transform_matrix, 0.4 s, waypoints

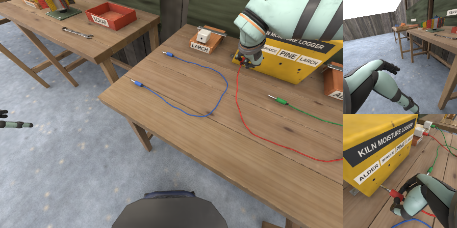R 653 -286 60, 60 7 -80, -39 -84 -37, 3, tips 16 27 90, 15 48 92, 6 37 53. L 427 431 51, 54 -21 -81, -39 -92 -3, 81, tips 13 10 103, 18 -89 104, 3 -89 105. Base. Camera 249 -2 357, 52 -2 -85, -3 -100 1
right matrix: 0.698 -0.392 0.599 0.653 -0.532 -0.844 0.067 -0.286 0.479 -0.365 -0.798 0.060; gripper: 0.003; thumb: 0.016 0.027 0.090; index: 0.015 0.048 0.092; middle: 0.006 0.037 0.053
left matrix: 0.743 -0.393 0.542 0.427 -0.334 -0.919 -0.209 0.431 0.580 -0.026 -0.814 0.051; gripper: 0.081; thumb: 0.013 0.010 0.103; index: 0.018 -0.089 0.104; middle: 0.003 -0.089 0.105
base: 0.000 0.000 0.000

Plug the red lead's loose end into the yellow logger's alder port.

right matrix: 0.685 -0.405 0.606 0.667 -0.547 -0.835 0.060 -0.296 0.482 -0.372 -0.793 0.054; gripper: 0.000; thumb: 0.017 0.036 0.086; index: 0.017 0.039 0.086
left matrix: 0.743 -0.393 0.542 0.427 -0.334 -0.919 -0.209 0.431 0.580 -0.025 -0.814 0.051
